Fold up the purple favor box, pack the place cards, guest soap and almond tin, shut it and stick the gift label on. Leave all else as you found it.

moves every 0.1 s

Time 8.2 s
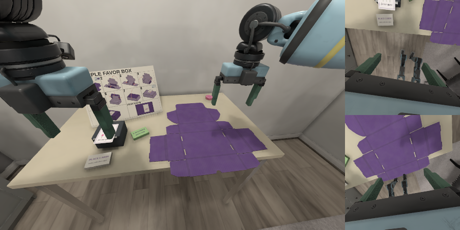C537 R551553336499600500600501498110e602510278 L454544291500600499600500498110e384509267 E502538

hold
R500497500e501503502 L500498500e500503503
R500491500e501505504 L500492500e501505508
R500484500e501502504 L500484500e502502510
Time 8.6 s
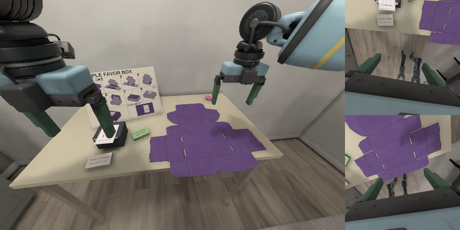C537 R551553337499600500600501498110e602514280 L454544292500600499600500498110e384512269 E502538

R500478500501500500500e500496504 L500478499501500500500e503497509
R500472499e498491503 L500473499e505492508
R500470499e496487502 L500471499e506489506
R500477500e496487501 L500477500e504488504
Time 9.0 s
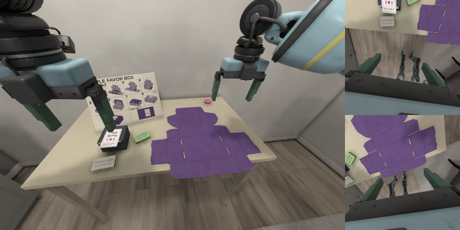C537 R551550339499600501600501498110e601520284 L454541294500600501600500498110e386519276 E502538

R500480500e497486500 L500480500e503487502
R500479500e497484499 L500479500e503486501
R500480500e497485499 L500480500e503487501
R500480500e496485499 L500480500e503487501
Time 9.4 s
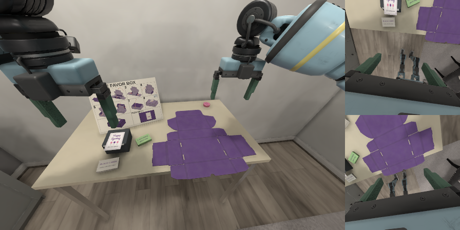C537 R551551343499600501600501498110e600524287 L454542298500600500600500498110e388523280 E502538

R500481500e496484499 L501480500e504487501
R500487500e496487498 L500485501e503489500
R500494501499500500500e496493499 L500493501499500500500e500492498
R500501501e497499501 L500500501
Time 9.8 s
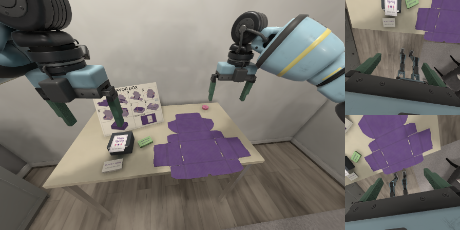C537 R551556348499600500600501498110e598528292 L454547303500600500600500498110e389528285 E502538

R500504501e499502501 L500503501
Re500502501
hold
hold
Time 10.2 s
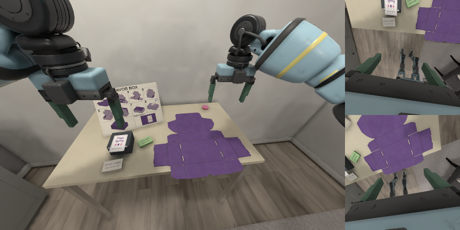C537 R551556347499600500600501498110e598528291 L454547303500600499600500498110e389528284 E502538

R494502498499511512500e513501494 L499500504e500497498
R489509497496521524500e524511490 L498504508e498496498
R491508493490525525500 L499505509e497497497
R493503490485524522500 L499505509e499497498
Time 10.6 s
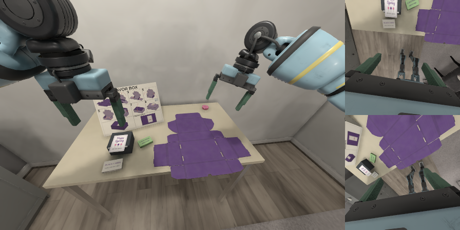C537 R548559345469595494590528467110e605532289 L453549306500600499600500498110e388527283 E502538

R492500491482523520500 L498505508e498498498
R492498492481523519500 L497505508e497497497
R492500494480523519500 L498506509e498498498
R492498496481524520500 L498504509e498497498
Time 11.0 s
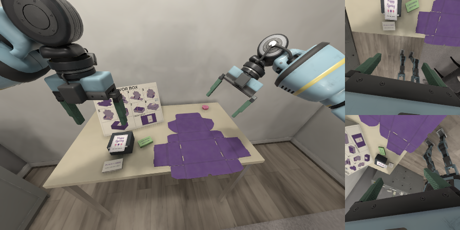C537 R544559342439578485562535430110e611540286 L453551310500600499600500498110e387526283 E502538

R493499498480524519500 L498505509e499498499
R493497500479523519500 L498505509e499498499
R492496502479522519500e513523489 L498505509e499496498
R492496503479522518500 L498505508e500497498
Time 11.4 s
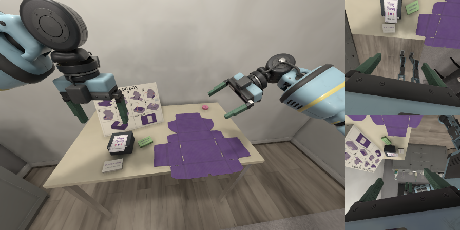C537 R541558343415552489524519405110e618549281 L452554314500600499600500498110e387525282 E502538

R493497504478522518500 L498505508e501497499
R494495505478521517500 L498505509e500497498
R495496507477520517500 L498505509e501496499
R495497508477521517500 L498506508e500496498
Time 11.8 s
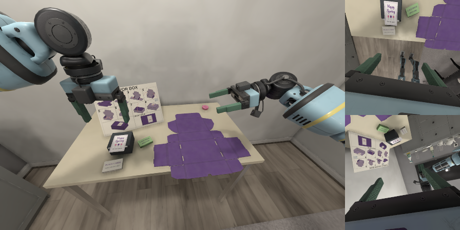C537 R539556345405530502495491401110e623557275 L451556317500600499600500498110e387524282 E502538

R496496509477521517500 L498505509e502499501
R496496509477520517500 L498505509
R497497510477519517500 L498505508
R498497510477519516500 L498505509
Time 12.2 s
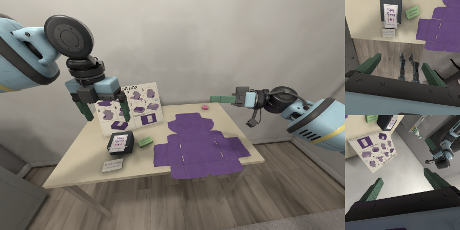C537 R537554349404509528472448420110e628561269 L450558321500600500600500498110e387524282 E502538

R499499511476519516500 L498506509
R499499511476518516500 L498505508
R499499510476518516500 L498505508
R499499509476518516500 L498505508
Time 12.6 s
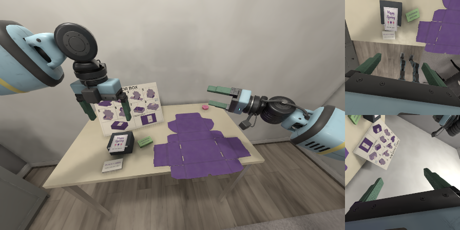C537 R537554354414502551470416454110e631559265 L449561325500600499600500499110e388525283 E502538

R500499509477518516500 L499503505
R500500508477518515500
R503501505476518515500e501459501
R506501502476518515500e499461500
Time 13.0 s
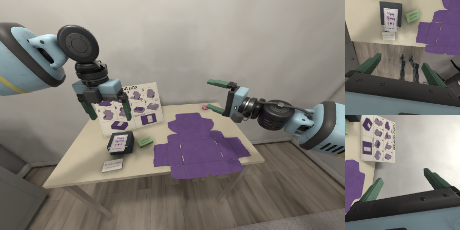C537 R538555357430507572485401494110e633545265 L449561326500600500600500498110e388526283 E502538

R508504500476518513500e497465500
R509503498476518513500e497469499
R510504496476519513500e496470499
R510504494476519512500
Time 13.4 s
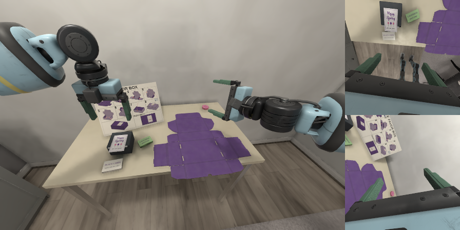C537 R541556355447521582505404528110e631531264 L449561326500600499600500498110e388526283 E502538

R510503493476519512500
R510506492475520511500
R510504491476521511500
R510504489476521510500
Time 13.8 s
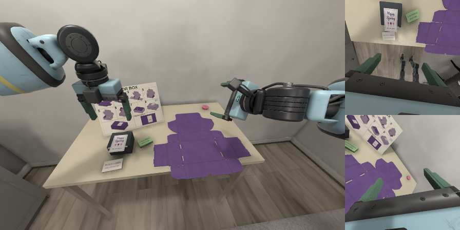C537 R546558352468544584533423554110e628521265 L449561326500600500600500498110e388526283 E502538

R511505487476522510500
R511505485477522510500e488480502
R510505484477523509500
R509504484477524508500
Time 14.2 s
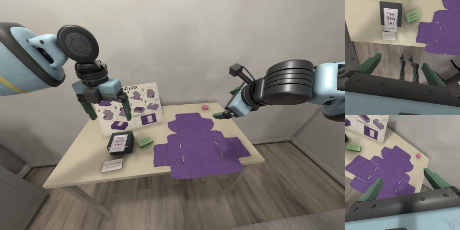C537 R552560344489572569566454559110e624512265 L449561326500600500600500498110e388526283 E502538

R509504482477524508500
R509504481477524508500
R509503480477525508500
R508502480478525507500e489491505
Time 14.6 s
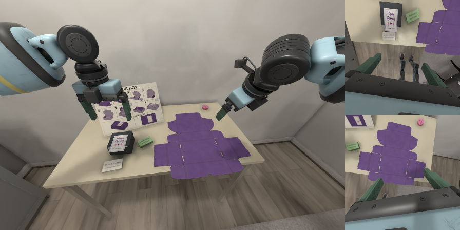C537 R556562336500591542589481540110e619509268 L449561326500600500600500498110e388526283 E502538

R507502479477525506500e489491505
R507502478477526506500e491494505
R506501478477526506500
R505500480479524506500
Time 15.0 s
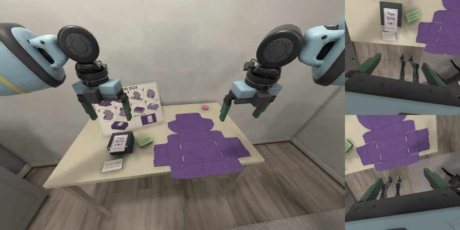C537 R558562326502600508600498506110e615506270 L449562326500600500600500498110e388526283 E502538

R503500488487514504500
R501500497496504501500
hold
R500500500500500500500
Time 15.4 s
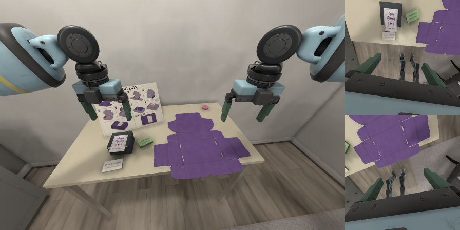C537 R559562324500600500600500498110e615507271 L449562326500600500600500498110e388526283 E502538

R500500500
B501498501
B503493502
B505488504
B507484506
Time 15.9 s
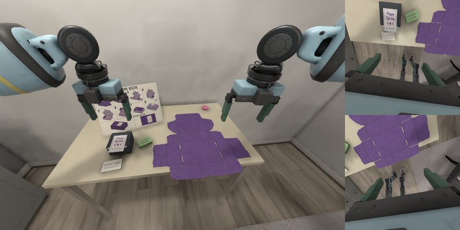C537 R559562324500600500600500498110e616507271 L449562326500600500600500498110e389526284 E502538

B509480507
B511476508
B512472510
B513469511
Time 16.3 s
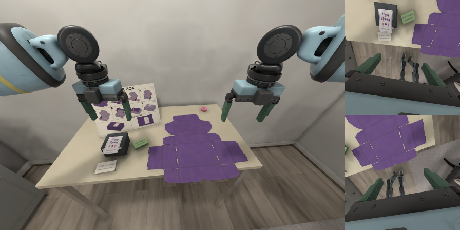C537 R559562324500600500600500498110e615507271 L449562326500600500600500498110e388526283 E502538

B515467512
B516466512
B516465513
B516464513
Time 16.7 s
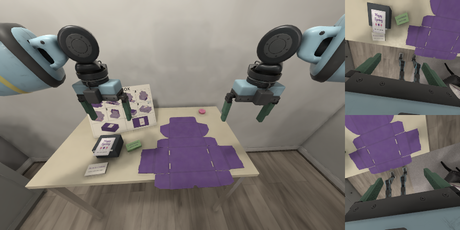C537 R559562324500600500600500498110e615507271 L449562326500600500600500498110e388526283 E502538

B516464513
B516464513
B515466512
B514467511
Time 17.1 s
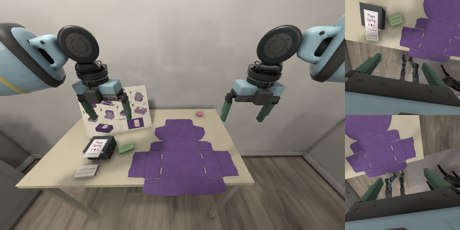C537 R559562324500600500600500498110e615507271 L449562326500600500600500498110e388526283 E502538

B513470511
B512473510
B511476508
B509480507
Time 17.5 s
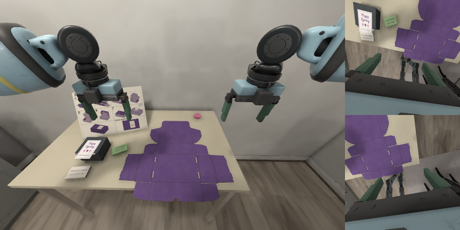C537 R559562324500600500600500498110e615507271 L449562326500600500600500498110e388526283 E502538

B507484506
B505489504
B503494502
hold
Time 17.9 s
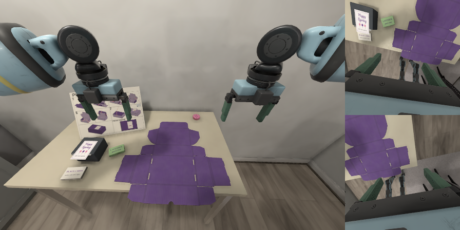C537 R559562324500600500600500498110e615507271 L449561326500600500600500498110e388526283 E502538

hold
hold
hold
hold
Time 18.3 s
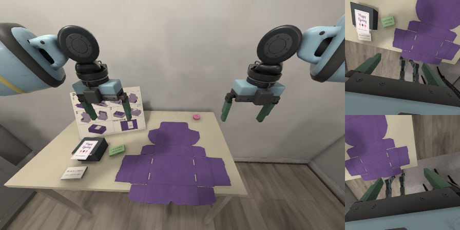C537 R559562324500600500600500498110e615507271 L449562326500600500600500498110e388526283 E502538

E504503
E523515
E549533
E569546
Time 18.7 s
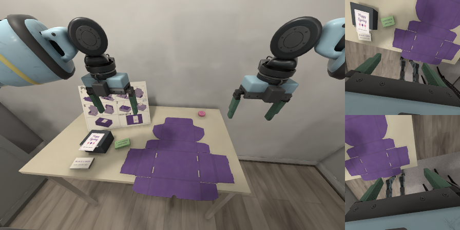C540 R566561320500600500599500490110e618506262 L457560331500600500600500490110e393525293 E506541

E567545
E546530
hold
hold
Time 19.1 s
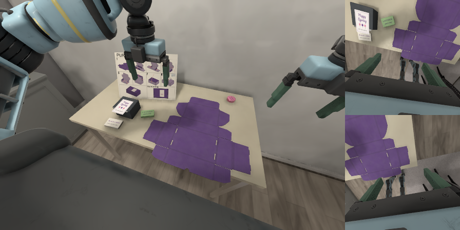C549 R586558304500600500594500467110e623503236 L482557340500600500595500467110e411522319 E520550

hold
hold
hold
hold
R498514519 L513514515
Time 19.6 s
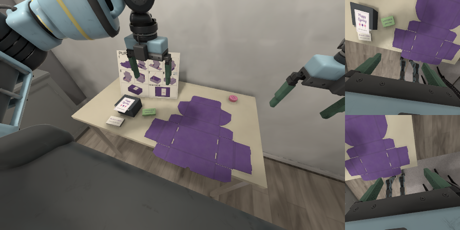C549 R586558304500600500594500466110e623503235 L483557340500600500594500466110e412521320 E520550

R497530537 L525530529
R500544538 L523544531
R503549529e493519524 L516549525
R504552519e496520518 L510552518501501500500
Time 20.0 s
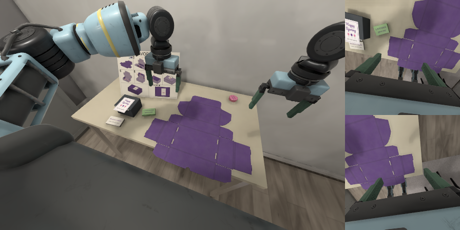C549 R586577319500600500594500466110e618510248 L492577353500600499594500466110e421529324 E520550

R504553514 L506553514
R506556514 L505557514e508524504
R506551514 L506552515e510521503
R504531508 L503531509
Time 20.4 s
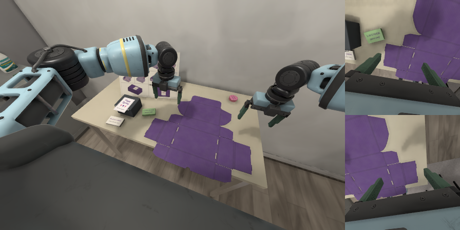C549 R588600324500600500594500466110e617521255 L494600359499600499594500466110e425539325 E520550

L501509502
R499499499
hold
R500503501500500500477 L500503501500500500477
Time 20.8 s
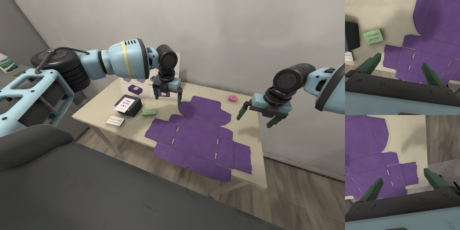C549 R588600325500600500594500466110e617523256 L495600359500600500594500466110e426541326 E520550

R501514503 L499514504
R501526504500500500460 L498525507500500500461
R502531505500500500470 L498531509
R502531506500500500461e495515508 L498532509500500500467
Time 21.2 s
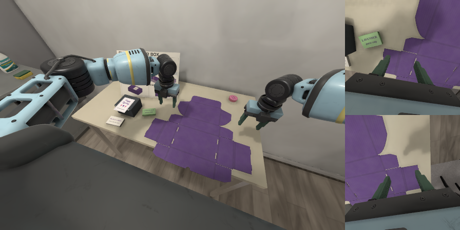C549 R589612327500600500594500466059e616528258 L494611363500600500594500466057e427546326 E520550

R502531506e493515510 L497532508
R501531505500501500468 L498531508500500500469
R502532504 L498532508
R502533504500500500473 L499533507501500499472e507514499
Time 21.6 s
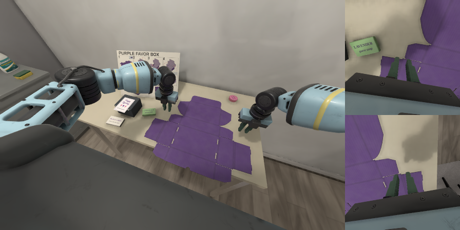C549 R590626329500600500594500465013e613536262 L493626366500600500594500466013e430553326 E520550

R501540503 L499540504e508517498
R501545502 L499545502e510521497
R500534500 L499534501
R500516500 L500516501500500500500
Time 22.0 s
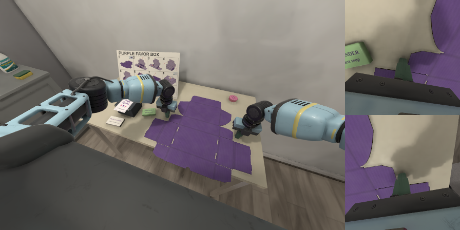C549 R590641329500600500594500465000e609547265 L492641367500600500594500466000e434561324 E520550

R500507500 L500507500
R500507500 L500507499
L500508499
hold
hold
